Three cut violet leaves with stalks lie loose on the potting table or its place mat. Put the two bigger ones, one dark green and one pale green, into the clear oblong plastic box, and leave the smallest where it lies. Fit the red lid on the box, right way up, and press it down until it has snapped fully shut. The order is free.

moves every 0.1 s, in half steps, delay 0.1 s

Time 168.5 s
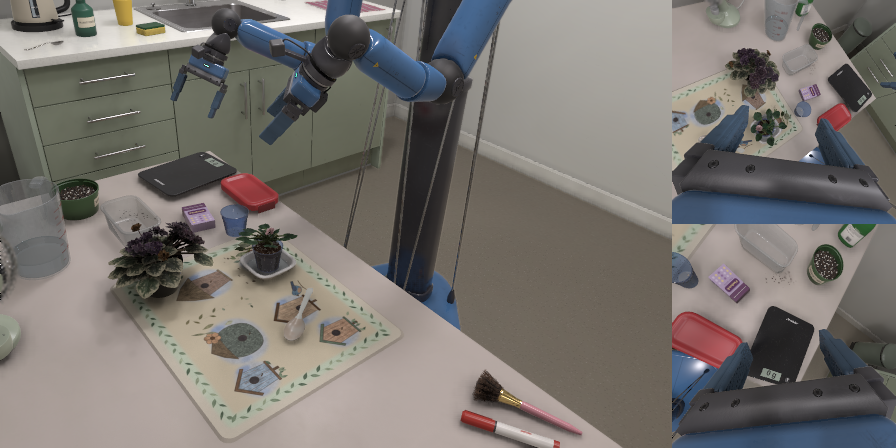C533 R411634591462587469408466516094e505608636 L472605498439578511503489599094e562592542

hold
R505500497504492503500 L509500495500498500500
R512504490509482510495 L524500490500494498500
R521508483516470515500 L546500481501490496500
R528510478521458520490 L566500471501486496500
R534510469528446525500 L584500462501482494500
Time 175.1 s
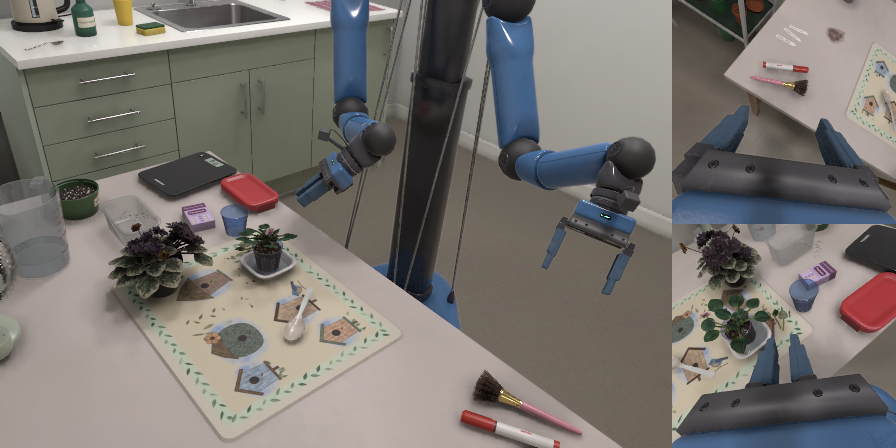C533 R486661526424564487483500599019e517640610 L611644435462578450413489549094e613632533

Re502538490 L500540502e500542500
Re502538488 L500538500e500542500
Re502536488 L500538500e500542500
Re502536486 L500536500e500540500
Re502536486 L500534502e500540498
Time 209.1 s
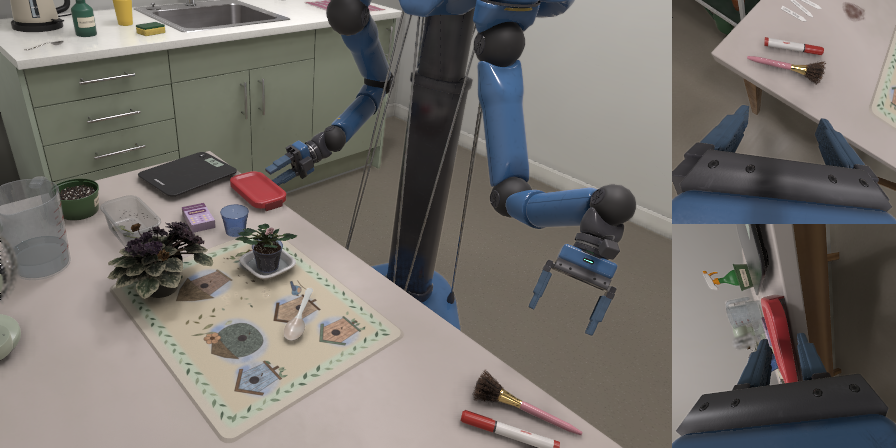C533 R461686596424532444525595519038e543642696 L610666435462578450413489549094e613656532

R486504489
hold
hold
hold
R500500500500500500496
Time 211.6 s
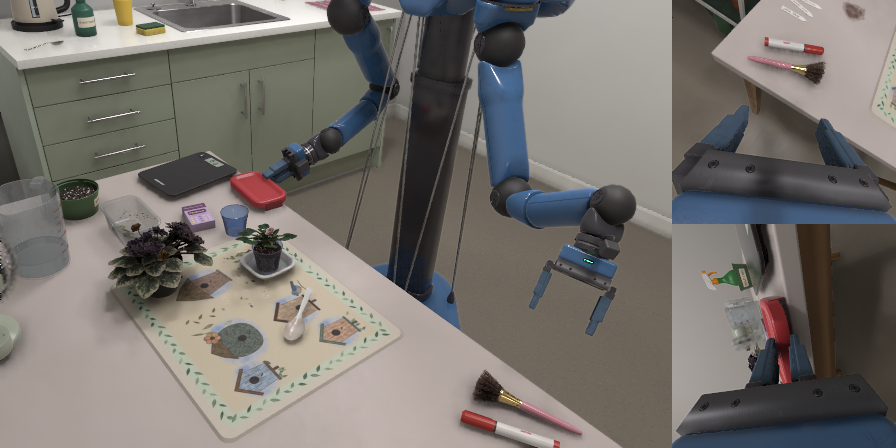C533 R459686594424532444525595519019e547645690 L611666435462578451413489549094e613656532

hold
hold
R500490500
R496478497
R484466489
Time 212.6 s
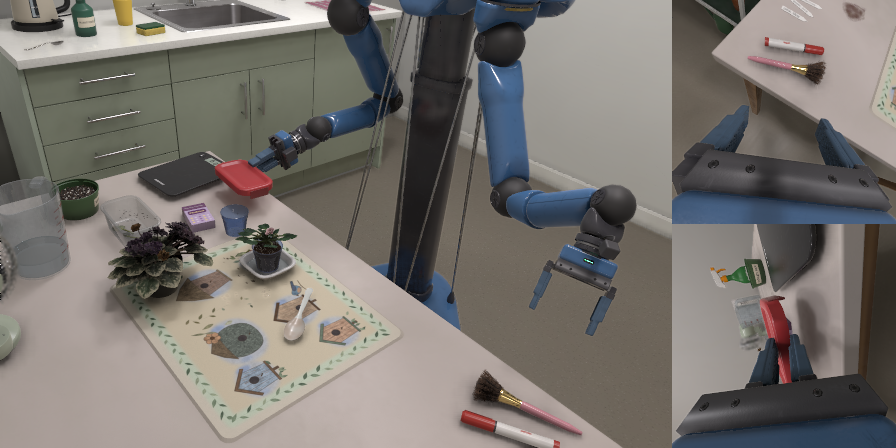C533 R448673587423530443525595517019e550651679 L611666435462578451413489549094e613656532

R432464446496496501500
R427474441496496501500
R423484438496498501500
R422490436496498501500
R422494436496498501500
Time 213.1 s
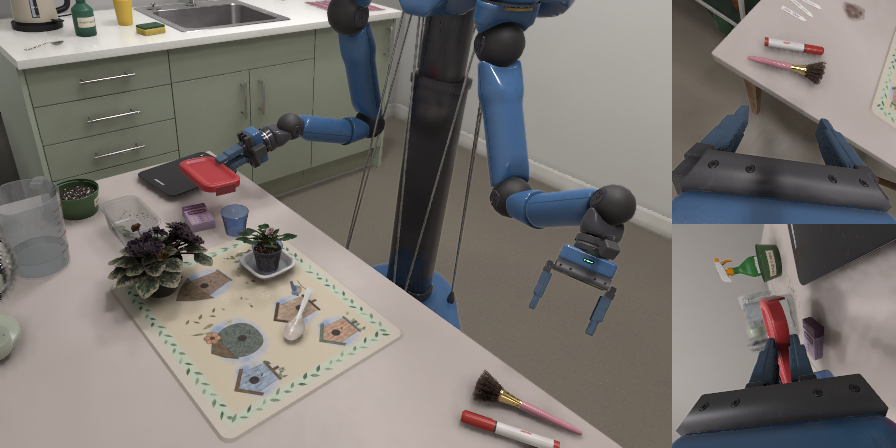C533 R428665571425527440523596514019e535664659 L611666435462578451413489549094e613656532

R420496436496498501500
R422496436496498501500
R422496436496496501500
R423498438
R425500440496498499500
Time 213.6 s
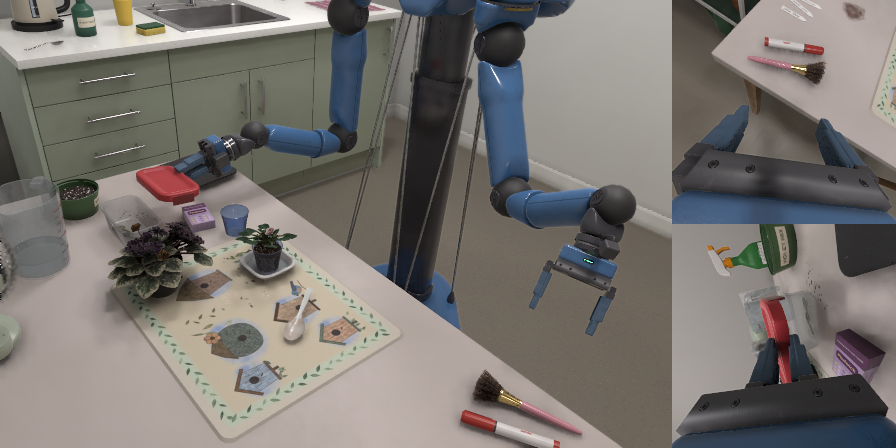C533 R406664553426523437521597511019e513669640 L611666435462578451413489549094e613656532

R436504448
R450510459498500502500
R466514472
R479512482500500500500
R489506492
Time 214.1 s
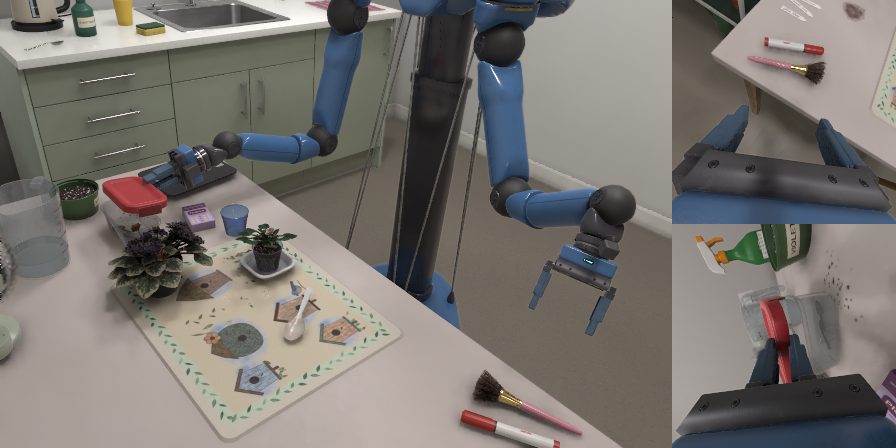C533 R392666541426522436521597509019e497668628 L610666435462578451413489549094e613656532

hold
hold
hold
hold
R502506500498500502500
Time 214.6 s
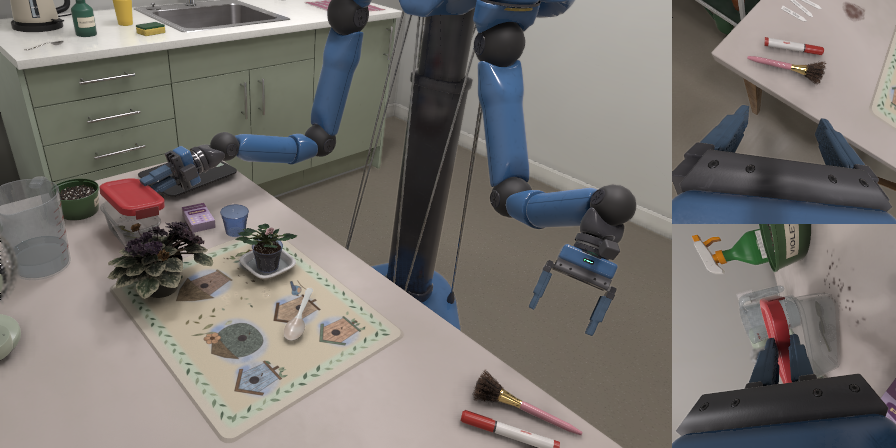C533 R391667540426522436521597509019e496667627 L611666435462578451413489549094e613656532

R502514500497500504500
R502520500497500504500
R502522500495500503500
R502520500
R500514500
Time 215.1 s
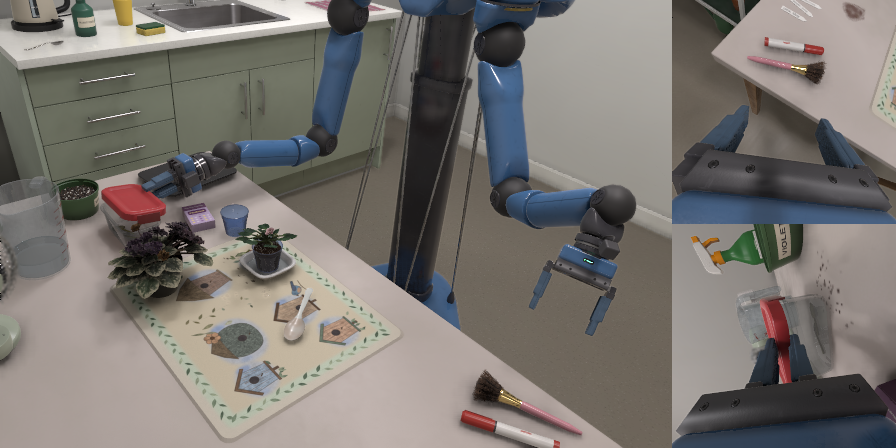C533 R391671540426518435518598507019e497668628 L610666435462578451413489549094e613656532

R502508498
R505502497
R505500495
R503500494502500502500
R503502496503500505500
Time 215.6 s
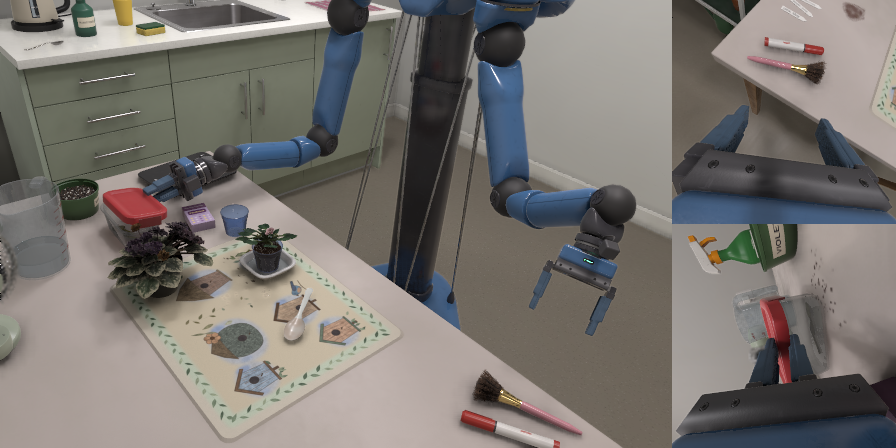C533 R392673540426518436518598507019e498668628 L611666435462578451413489549094e613656532

R502504498505500505500
R500506500507500505500
R498506500505500505500
R498504500
R496502499
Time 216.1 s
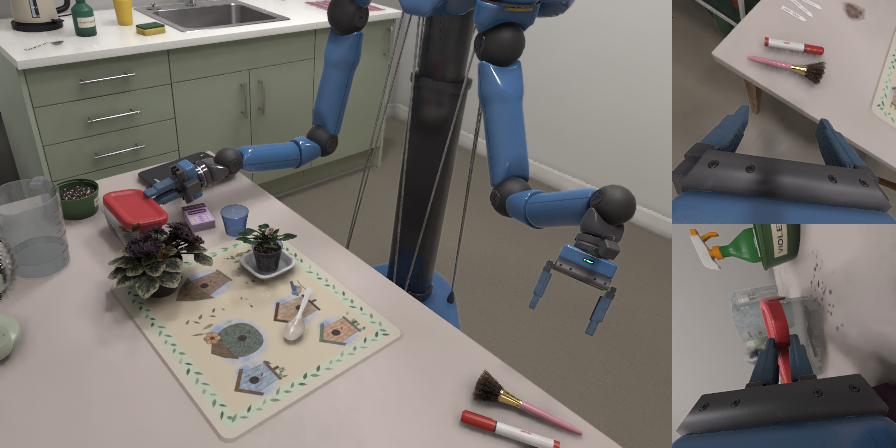C533 R392674539425518436514598511019e498668627 L611666435462578451413489549094e613656532

R494500497
R493500495
R491500492
R491498492502500500500
R493498495502500498500
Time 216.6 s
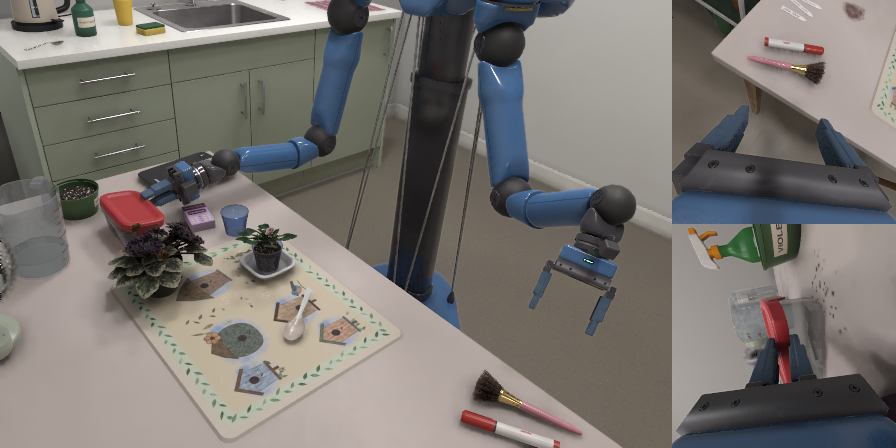C533 R390675538425518436514598512019e496667626 L611666435462578451413489549094e613656532

R496500497503500496500
R496500499503500494500
R498500500505500493500
R498500498507500493500
R498498498505500493500
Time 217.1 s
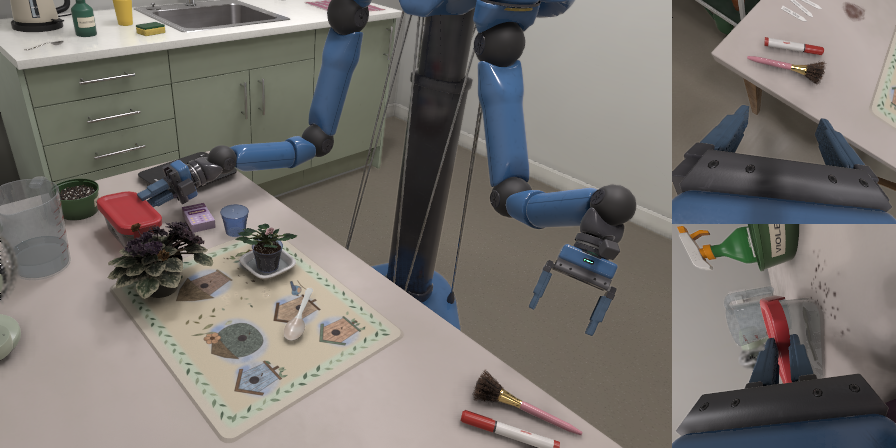C533 R389675537426524437518597516019e494667625 L611666435462578451413489549094e613656532

R498500500505500493500
R500502500505500495500
R500500500505500497500
R500500500503500496500
hold
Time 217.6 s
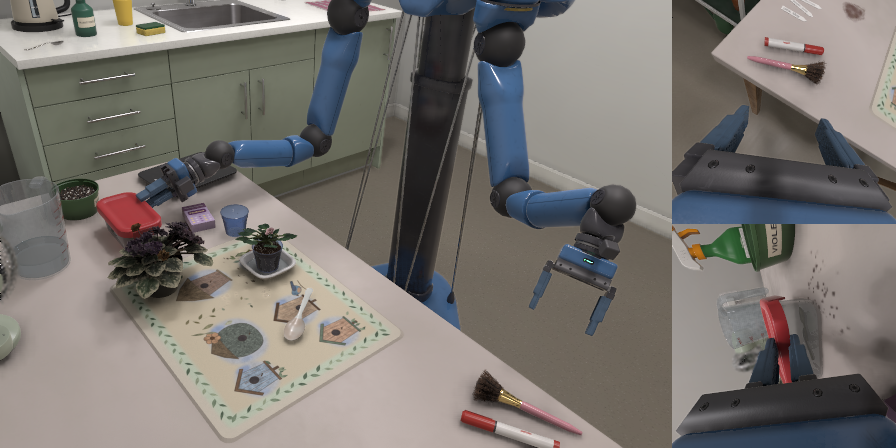C533 R389675537427531439523595520019e493666623 L611666435462578451413489549094e613656532

hold
hold
R500500500500500500512
hold
hold
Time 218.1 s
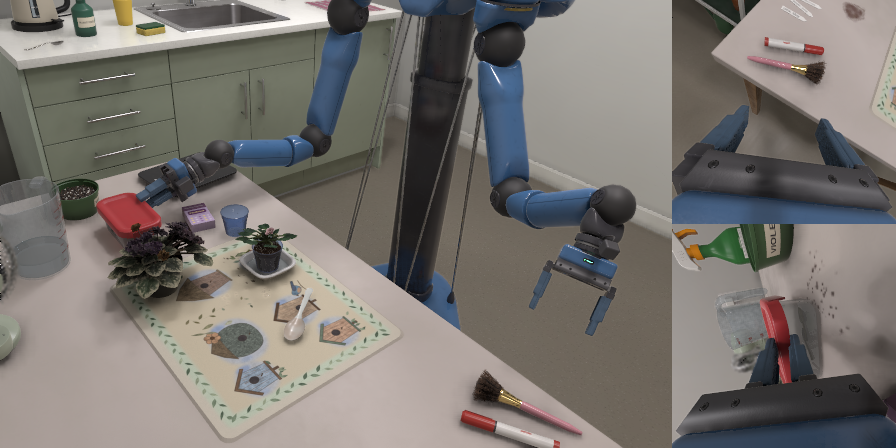C533 R389675537428531439524595520019e493666623 L611666435462578451413489549094e613656532

R500500500
hold
hold
hold
R509496508
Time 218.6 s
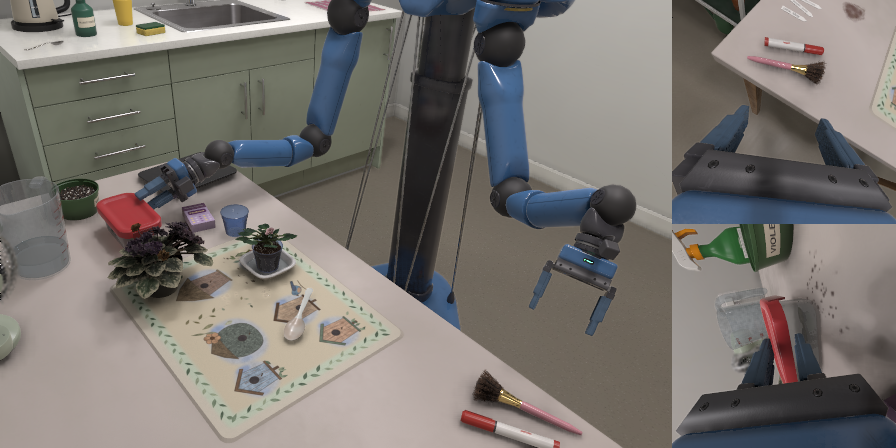C533 R389675537428531439524595520031e493666623 L611666435462578451413489549094e613656532

R516490513500500498496
R516482513505500495500
R513474508510500488496
R505464497518500479496
R496458485525500470500
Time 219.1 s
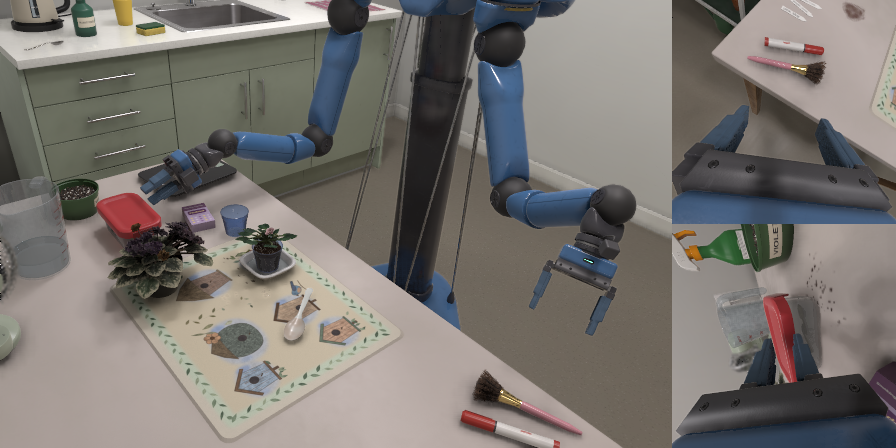C533 R392671539430540441530592526027e494666624 L611666435462578450413489549094e613656532

R489472472530500465496
R480490460533500461500
R476502453535500459496
R476506453535500461500
R479512458530502465496
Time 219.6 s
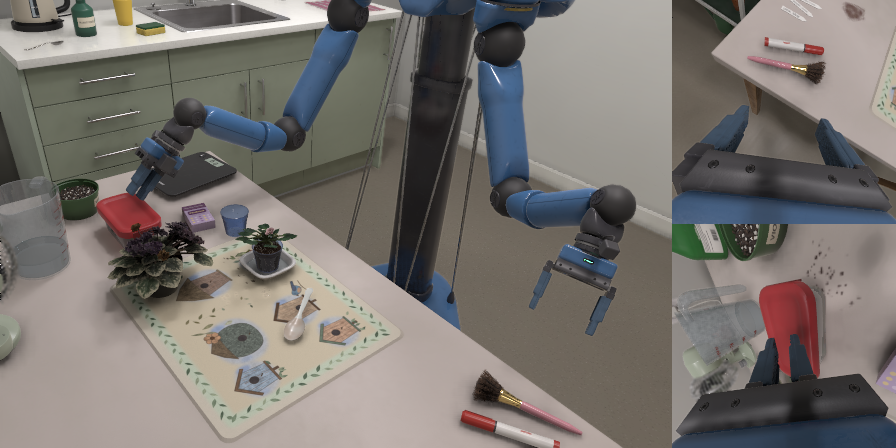C533 R387667529450576458558565549019e474654605 L610666435462578451413489549094e613656532

R483516467523502472500
R490520478516500480496
R494520489508500489500
R499512496503500496497
hold
